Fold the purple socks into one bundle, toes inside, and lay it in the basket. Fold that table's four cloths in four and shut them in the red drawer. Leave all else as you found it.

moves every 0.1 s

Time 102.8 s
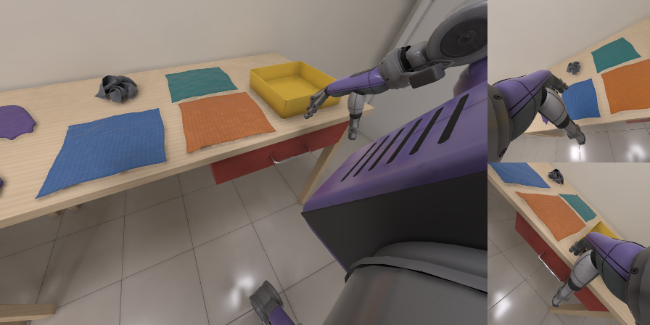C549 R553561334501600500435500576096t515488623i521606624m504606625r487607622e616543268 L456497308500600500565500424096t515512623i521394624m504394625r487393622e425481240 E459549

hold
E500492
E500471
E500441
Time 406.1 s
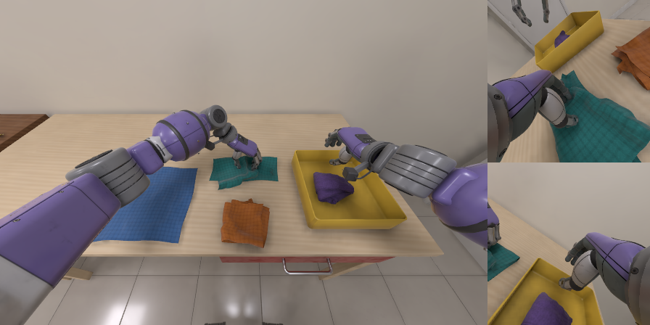C548 R565585336500591542501458591039t515520624i521574625m504574626r488575621e619552240 L502618352500600500400500508039t515480624i521427625m504426625r487425622e439561296 E500548

hold
hold
Lt500505500i500495500m500496500r500496500
hold
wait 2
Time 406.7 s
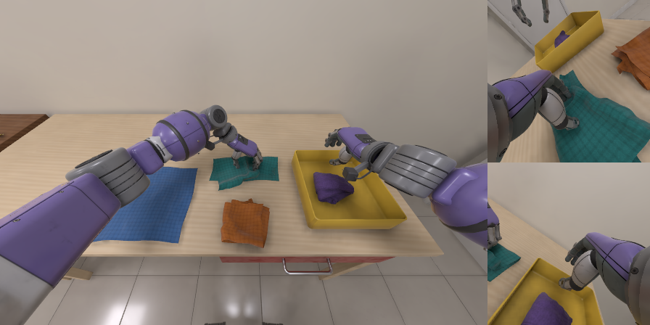C548 R565585336500591542501458591039t515520624i521574625m504574626r488575621e619552240 L502618352500600500400500508047t515484624i521422625m504422625r487422622e439561296 E500548

L500498500
L499492499
L496484499
L492477498
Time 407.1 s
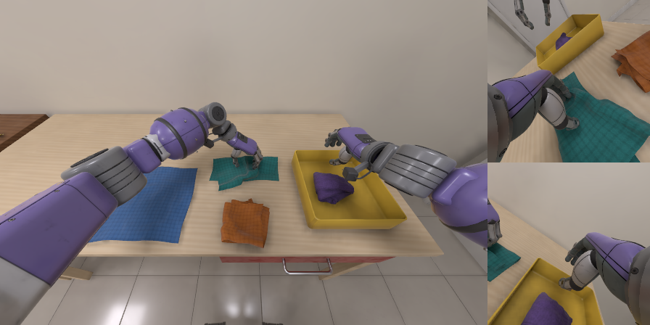C548 R565585336500591542501458591039t515520624i521574625m504574626r488575621e619552240 L502614351500600500400500508048t515485624i521422625m504422625r487422622e437560297 E500548

L486474497e480488500
L480473496
L475474496
L472476496
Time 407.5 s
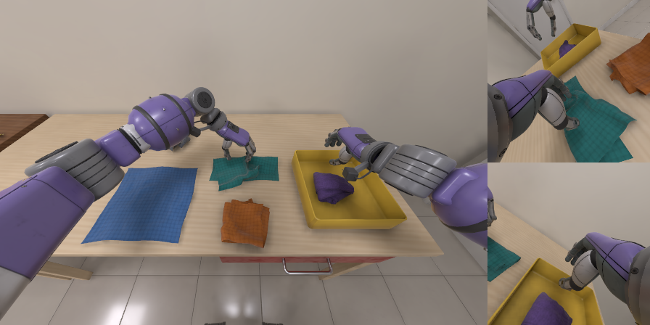C548 R565585336500591542501458591039t515520624i521574625m504574626r488575621e620552240 L494603350500600500400500508048t515485624i521422625m504422625r487421622e427556296 E500548

L476481498
L488490499
hold
hold
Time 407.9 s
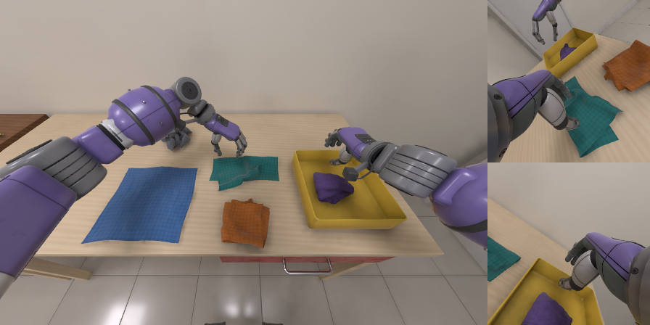C548 R565585336500591542501458591039t515520624i521574625m504574626r488575621e620552240 L487598349500600500400500508048t515485624i521422625m504422625r487421622e422554295 E500548

hold
R497500501499497500500 L499501499t500499500i500501500
R494500502499493499500m500499500r500499500 L499501497500499500500t500498500i501500500r500501500
R490501502498489499500 L499502495500497500500i500501500m500501500
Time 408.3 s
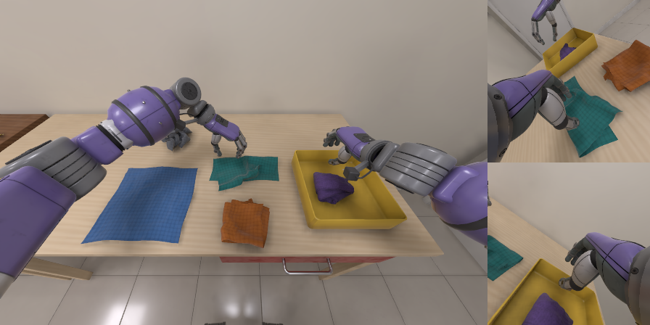C548 R564585336499591541496459591039t515520624i521574625m504574626r488575621e619552241 L487598349500600500400500508047t515484624i521422625m504422625r487422622e421554294 E500548

R487501503497486499500t500501500i500499500 L499502493500497500500i500502500m500502500r500502500
R486501504497485499500 L499502493500497500500t500496500
R485502504497484499500m500499500 L499502493500497500500t500498500m500502500r500502500
R485503504496484499500 L499503493500497500500t500497500i500502500
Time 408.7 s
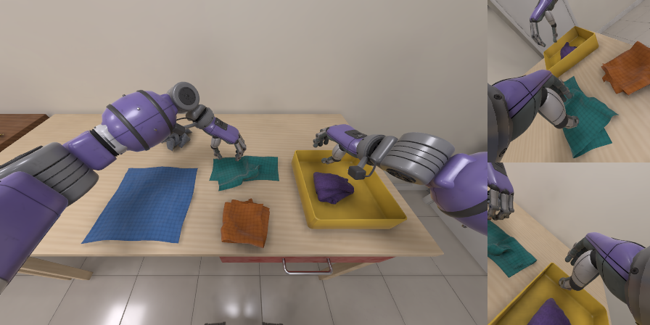C548 R558586337493593537478463590038t515520624i521573625m504573626r488574621e619551243 L487599346500600500400500503043t515481624i521424625m504424625r487423622e418555292 E500548

R486503504496485499500i500499500r500499500 L499504493500497500500t501493499i500505500m500503500r500502500
R485503504497484498500t500501500 L499504493500497500500t500499500i500501500m500501500
R485504504497484498500t500501500m500499500r500499500 L499504493500497500500t500495499i500503499m500503499r500502500
R485504505497485499500 L499504494500497500500t500503500i500499500m500501500
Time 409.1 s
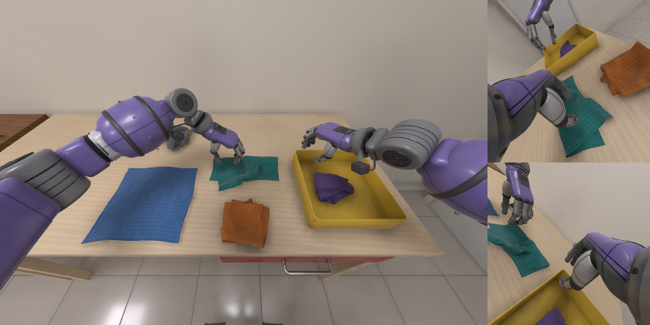C548 R551588339487595528454469583036t515521624i521572625m504572626r488573621e617552249 L486600343500600500400500498036t515477624i521427625m504426625r487426622e414557290 E500548

R484505505497484499500r500499500 L500505493500497500500t500502500m500499500
R483505505497484499500t500501500i500499500 L499505493500496500500t500498500i500501500m500501500
R484505505497484499500t500501500m500499500r500499500 L499505494500496500500t500500501i500501500r500501500e492500496
R482505505497484498500t500505499i500497499m500498499e489503520 L500505493499497500500t500498500i500501500m500501500e493499496
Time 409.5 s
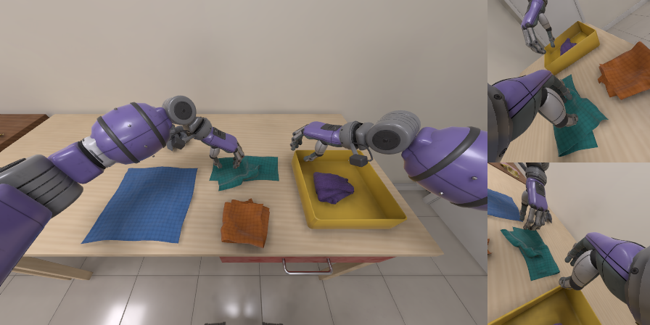C548 R545590341483596521438473573035t515522624i521572625m504572626r488572621e614554256 L486602340500600500400500493035t515477624i521427625m504427625r487426622e411558288 E500548

R481506505498484497500t500501500i500499500m500499500r500499500 L500505493500497500500t500493499i500504500m500502500r500502500
R480507506499484497500 L499505493500496499500t500499500i500500501m500500501
R477510506499484498500i500501500 L499506491500496499500t500496500i500502500m500501500
R476511507499484498500 L500506492500496500500t500504501i501500500m500501500
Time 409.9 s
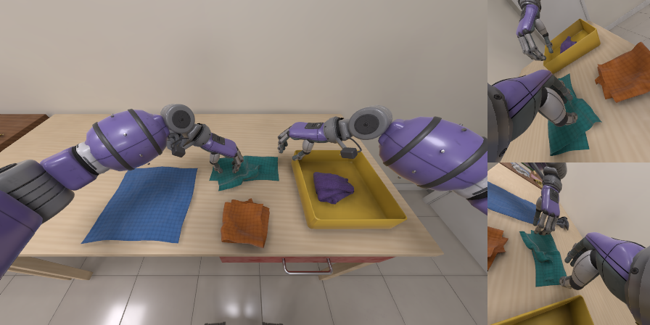C548 R535593343481597513419477554032t515523624i521570625m504571626r488571621e607557266 L486605337500600500401500487030t515474624i521429626m504428625r487429622e408559285 E500548

R477511507499485498500m500499500r500499500 L500507493500496500500t500503501i500501500m500502500r500501500
R478514507499484497500t500501500i500499500 L500508493500496500500t500503500
R480515507499484497500 L500509493500496500500i500501500
R484517506499484497500t500504499m500499499 L500510494500497500500
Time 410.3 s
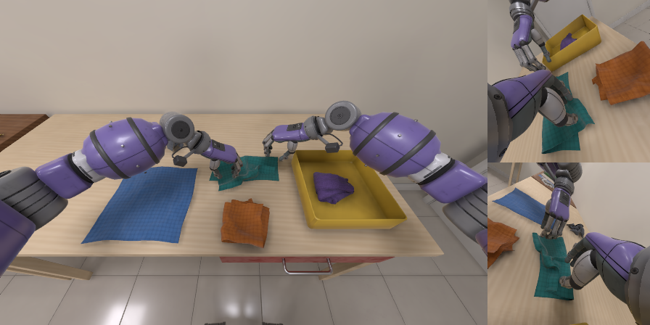C548 R525599346483598507408481534031t515524624i521570625m504570625r488570621e596560276 L486608334500600500402500481032t515476624i521430626m504430625r487429622e406560283 E500548

R488519504499485498500t500501500m499500500 L500511496500497500500t500499500i500501500m500501500r500501500
R492523502500488498500 L500512498500497500500
R496526501500492499500 L500513499500498500500
R499527500500495499500t500499500 L500514499
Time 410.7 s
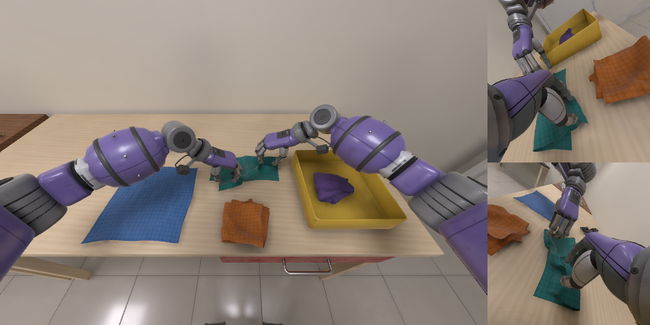C548 R522607347484599503403484518030t515525624i521570625m503570625r488570621e588564281 L486613332500600500402500478030t515476624i521431626m504431625r488430622e406562281 E500548

R500523500m501500500 L500512500
R500514500 L500507500
L500502500
R501501500
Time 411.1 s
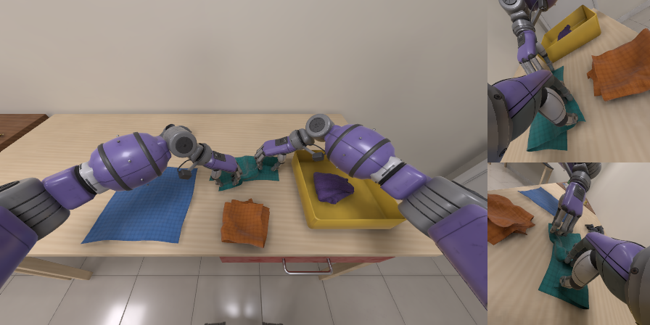C548 R522615347484599503402484515031t515524624i521570625m504570625r488570621e586566281 L486617332500600500403500477030t515476624i521431626m504431625r488430622e406564281 E500548

hold
hold
R500503500
R499507500
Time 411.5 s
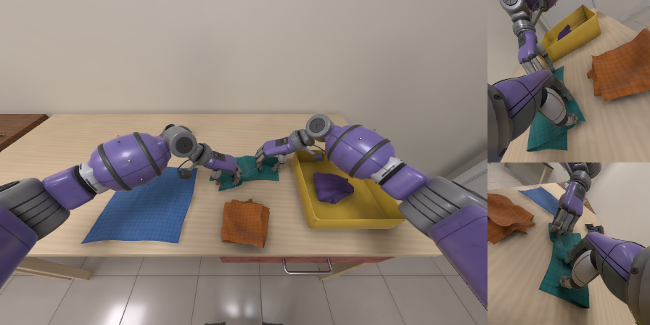C548 R522615347484599503402484515031t515524624i521570625m504570625r488570621e586567280 L486617332500600500403500477030t515476624i521431626m504431625r488430622e406564281 E500548

R500508500
R501507500
R500504500
R500502500
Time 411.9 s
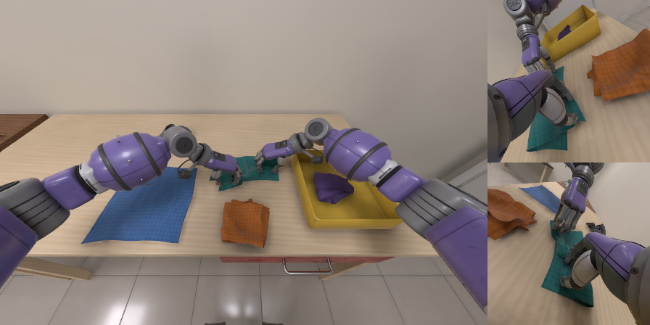C548 R522618347484599503402484515031t515524624i521570625m504570625r488570621e585568280 L486617332500600500403500477030t515476624i521431626m504431625r488430622e406564281 E500548

hold
hold
R500501497
R500501493t500500501
R500501492
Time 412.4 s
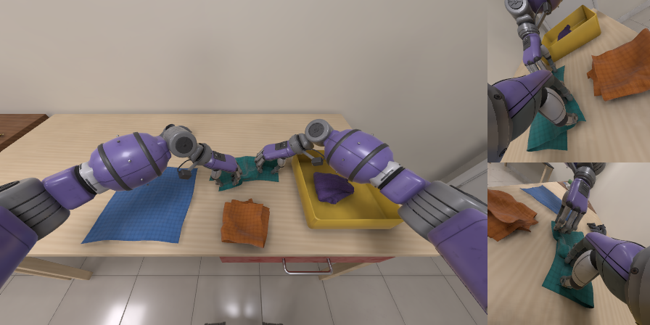C548 R522618346485599503402484515030t514525624i521570625m504570625r488570621e586568279 L486617332500600500403500477030t515476624i521431626m504431625r488430622e406564281 E500548

R501501492t501499501
R501502491
R501502491t502498500
R501502492
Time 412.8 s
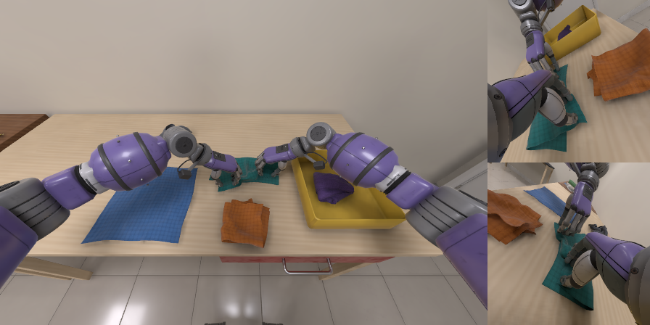C548 R522618343485599503402484515029t514525625i521570625m504570625r488570621e589569277 L486617332500600500403500477030t515476624i521431626m504431625r488430622e406564281 E500548

R501502492
R501501491
R501501491t502497501
R501502491
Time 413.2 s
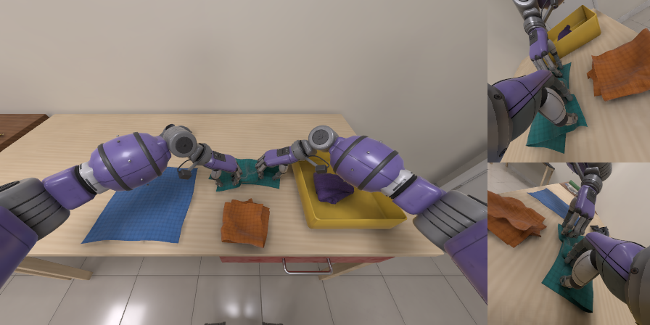C548 R522618339485599503402484515030t515525624i521570625m504570625r488570621e591569275 L486617332500600500403500477030t515476624i521431626m504431625r488430622e406564281 E500548

R501502492
R501502491t502497500
R501502491
R501502491
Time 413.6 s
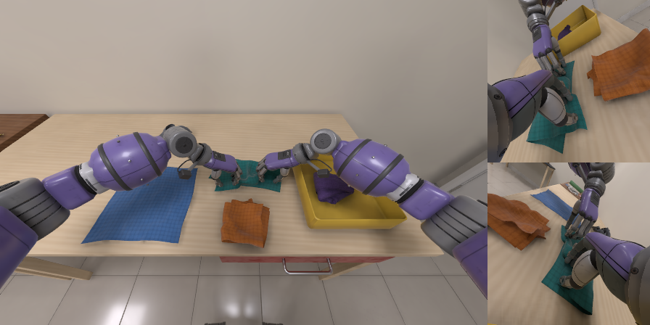C548 R523618336485599503402484515030t515524624i521570625m504570625r488570621e594569273 L486617332500600500403500477030t515476624i521431626m504431625r488430622e406564281 E500548

R500501492
R500501492
R501502492
R501502495
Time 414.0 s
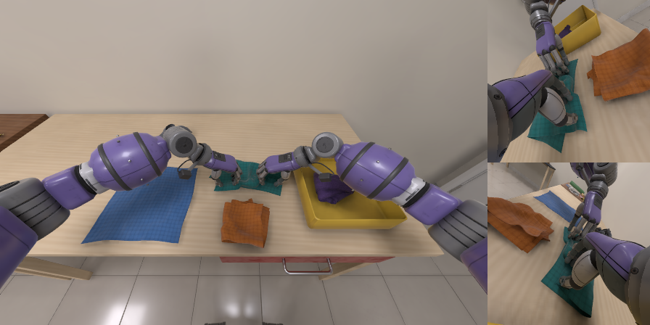C548 R523618332485599503402484515031t515524624i521570625m504570625r488570621e596569270 L486617332500600500403500477030t515476624i521431626m504431625r488430622e406564281 E500548

hold
R500502499
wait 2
R500501499499501499500t501498501 L499500499500501500500
R500499500499502498500 L497500499500504500500
R500498501499504497500 L495500499500507500500
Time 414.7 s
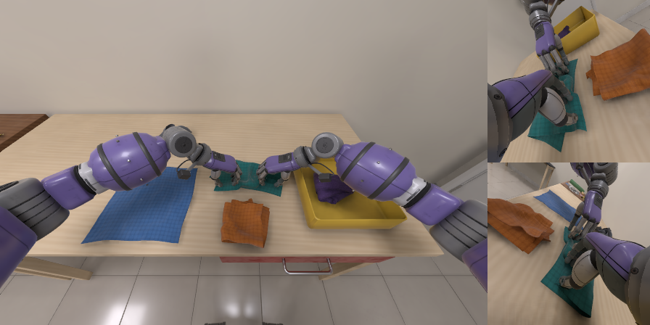C548 R523618332486599502402486516031t516523625i521570625m504570625r488570621e596569270 L485617332500600500402500480030t515476624i521431626m504431625r488430622e406564281 E500548

R500497501499505496500 L495500498499508500500
R500497501499505496500t500501500 L495500498499509500500
R500499502499505495500t499502500 L496500499500508500500
R500500501498506495500 L497502500500505500500
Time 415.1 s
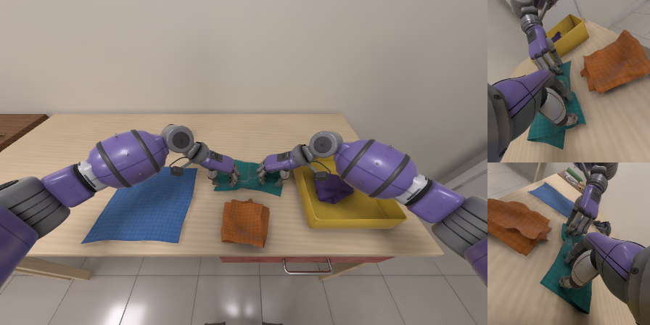C548 R523617332493600502403493524032t516523625i521570625m504570625r488570621e596567271 L483617331500600500400500492030t515476624i521431626m504431625r488430622e406564281 E500548

R499501501498506495500 L498505499500502501500
R499501501499506495500 L498506499
R499501500499504497500t500500499 L499505500
R500501500500502499500 L499503501
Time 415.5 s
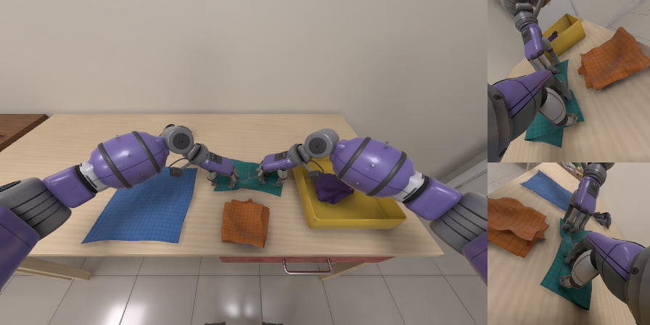C548 R523618333499600499405499532031t515524625i521570625m504570625r488570621e596567273 L482618331500600500400499494030t515476624i521431626m504431625r488430622e407564281 E500548

hold
R500500500
hold
hold
R500502500 L500501500
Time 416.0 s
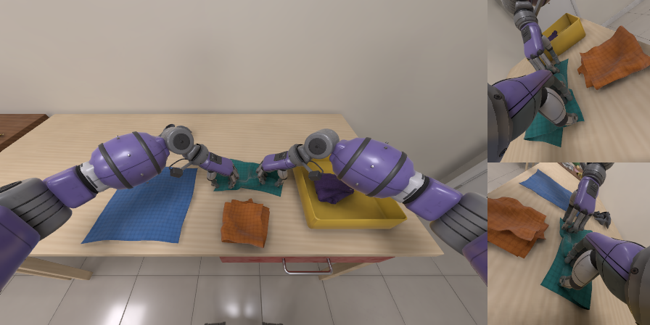C548 R523618333499600500405499532031t515524624i521570625m504570625r488570621e596567272 L482619331499600500400499494030t515476624i521431626m504431625r488430622e407564281 E500548

R500503500 L500503500
R500504500 L500504500
R500504500 L500504500
R500504500
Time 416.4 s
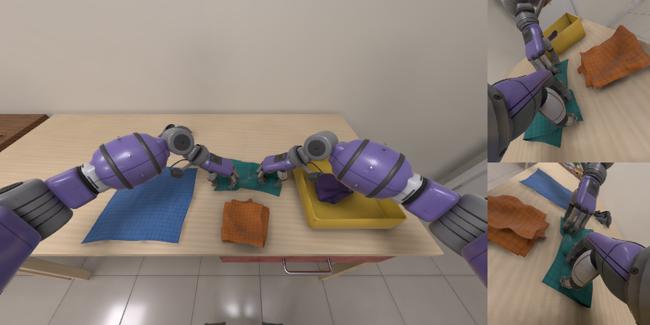C548 R523619333499600500405499532030t515524624i521570625m504569625r488570621e595567272 L482619332500600500400500494029t515476624i521431625m504432625r488430622e407565281 E500548

R500504500
R500504500 Li500499500m500499501
Ri500501500r500499500 Lm500498501
Rt500505500i500498500m500499500r500495500
Rt500509498i500496499m500498499
Rt501510498i500495499m500497499 Li500499500
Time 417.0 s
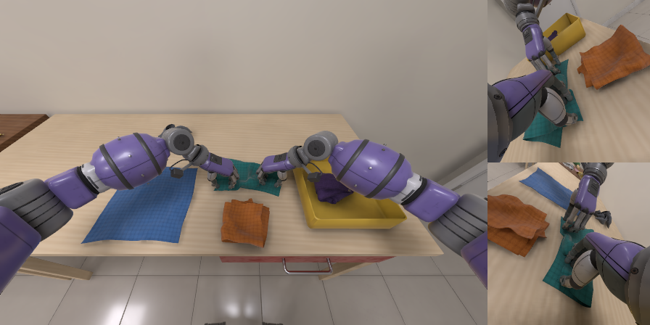C548 R523619333499600500405499532026t515527624i521568625m504568625r488566621e595567273 L482619332500600500400500494029t515476624i521431625m504432625r488430622e407565281 E500548

Rt501506499r500498500 Lt499500500
Rt500501500i500500501m500499500
Rt500498501r500498500 Lm500497501
Rt500497501i500502501m500500501 L499504500500500500500i500499500
L499504500500500499500
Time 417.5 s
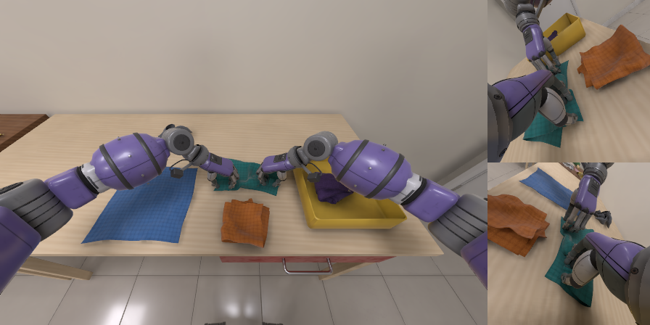C548 R523620333499600500405499532021t515531623i521566625m504567624r488563621e595567272 L482619332500600500400500494029t515475624i521431625m504431625r488430622e407565281 E500548

R500504500m500499501r500499500
Rt500497501 L500504500500500499500
R501504500r500499500
Lt500501500
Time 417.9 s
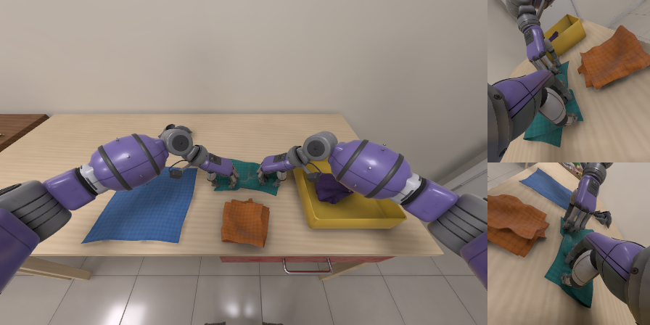C548 R523619333499600500405499532022t515530623i521567625m504565625r488562621e595567273 L482619332502600500400502494030t515475624i521430625m504430625r488430622e406565281 E500548

L500503500
Lm499498501
Lt500501501
hold
Lm500498501
hold
L500504500
L500504500499500501500t500502500
Lm500499500
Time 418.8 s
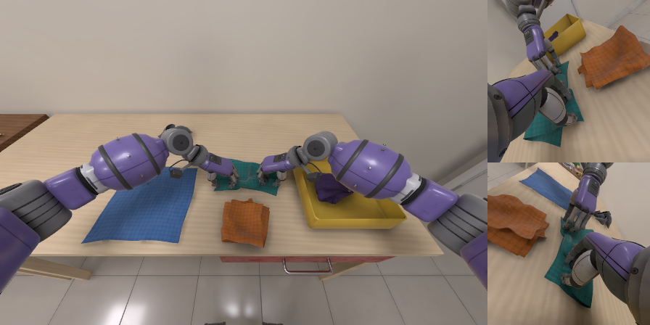C548 R523619333499600500405499532022t515530623i521567625m504565625r488562621e595567273 L482619332501600500400501493030t515475625i521430625m504430625r488430622e407565281 E500548

Rr500499500 L500504500500500501500i500501500
hold
Lm501499501
hold
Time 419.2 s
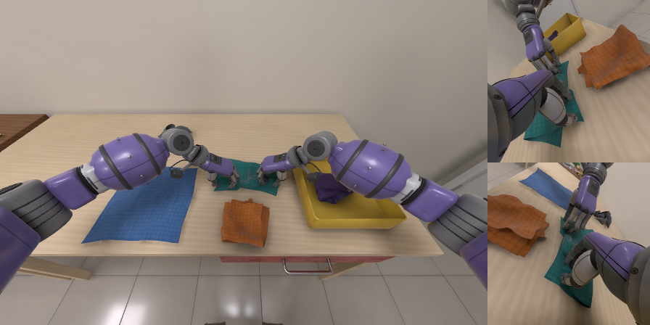C548 R523619333499600500405499532022t515530623i521567625m504565625r488561621e595567273 L482619332500600500400500493030t515476624i521431625m504430625r488430622e407565281 E500548

hold
hold
Rr500501500 Lt500499500i500499500m499500500r500503500
Rr500503500 L499504499499501501500t500493499i500503500m500502500r500505500
R501503500m500501500r500505500 Lt501486497i500506499m500504499
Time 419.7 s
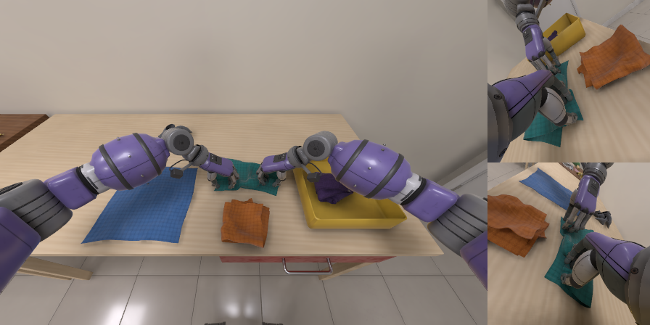C548 R523619333499600500405499532022t515530623i521567625m504565625r488563621e595567273 L482620332500600500400500494025t515472624i521432625m504432625r488434622e407565281 E500548

R501504500r500505500 L500503500t502483495i500509498m500505499r500503500
Rt500499501i500499500r500499500 Lt501487496i500508498m500505499r500503500
Rt500505499i500495499m500498500r500496500 L499503500
Rt501511497i499492498m500496499 Lt500496500i500503500m500503500r500502500
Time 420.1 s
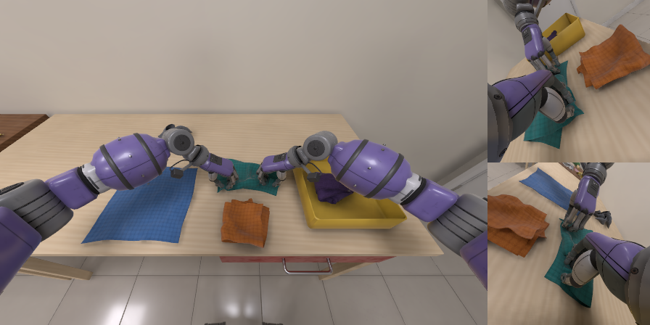C548 R523619333499600500405499532020t515530624i521565625m504566625r488563621e595567273 L482620332500600500400500494005t516458620i521440623m504436624r488437622e407565281 E500548

Rt501515496i499491498m500495499r500497500 L499504500t500497500i499503500m500503500r500502500
R501503500 Lt500498500r500502500
Rt500506498m500497499r500498500 Lt500500501i500502500r500503500
R501503500t500499501i501500500m500498500r500497500 Lt500503501i500501500r500503500
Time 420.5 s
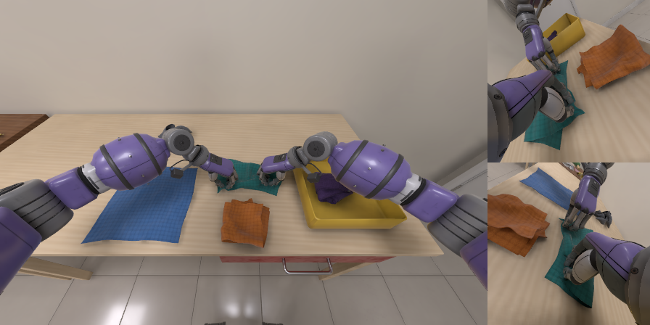C548 R523620333499600500405499532002t516542620i520558624m504561623r488560621e595568272 L482620332500600500400500494005t515459622i521440624m504439624r488440622e407565281 E500548

Rt499496502i501501501m500499501 Lt500504502i500500501m500500501
R501504500t499494502i500502501 Lt500504502i500499501r500502500
R501504500499500499500t499494502r500498500 L499504500t500504502
L499504500m500500501r500502500
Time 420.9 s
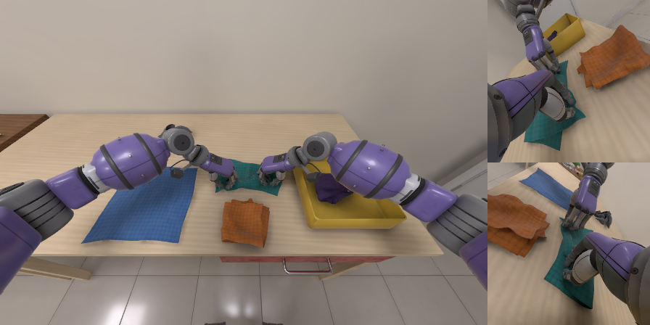C548 R523620333499600500405499532005t516539622i521559624m504560624r488557621e595568273 L482620332500600500400500494008t515463623i521441625m504439624r488442622e407565281 E500548

Rt500494502i500502501 Lm500501501
hold
Rm500501501r500502500 Lt500503501m500500501r500498500
Rt499494502m500502501 Lt500501500r500498500
Rt500500501i500498500m500501501r500499500 L499504500t500496499i500501500m500501500r500501500
Rt500507498i500495498m500499500 Lt501492497i500504499m500502499
Rt501511496i500492497m500497499 Lt501491497
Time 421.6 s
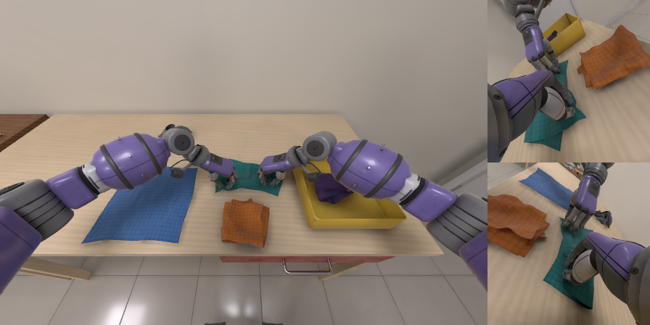C548 R523620333499600500405499532004t516540622i521558624m504560624r488557621e595568273 L483620332500600500400500494004t515460623i521442624m504441624r488443622e407565281 E500548

Rt501510496r500499500 Lt501490496i500506498m500503499
Lt501492497
hold
Rm500498500
L499504500t501494498i500505499m500501500r500501500
R502504500
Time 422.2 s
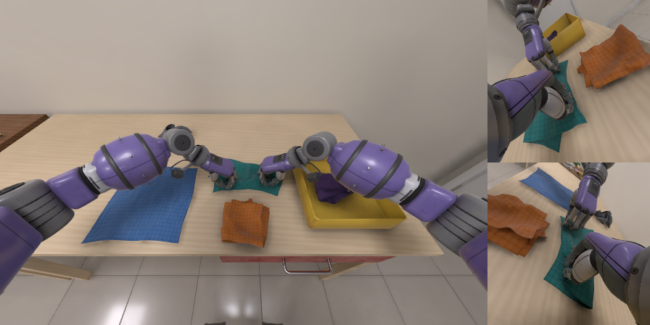C548 R523620333499600500405499532000t516542621i521556624m504559624r488556621e595568273 L483620332500600500400500494000t516454621i521444624m504443623r488444622e407565281 E500548

Lt499509504i500497502m500498502r500502500
R500500501500500500500r500499500 L500501500500500500500t499505504i500501502m500502502r500506500
hold
Lt500498501i500504501m500504501r500506499
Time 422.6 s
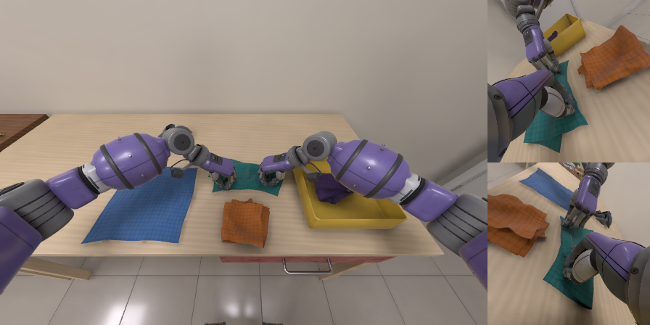C548 R523620333499600500405499532000t516542621i521556624m504558624r488555621e595568273 L483619332501600500400501494000t515459625i521447626m504445625r487450622e407565281 E500548

R500501500t501508497m500498499 Lt500495500i500505500m500505500
Li500506499m500506500
Ri500494498 Lt500494499m500506499r500501500
Lt500495499i500504499m500501499
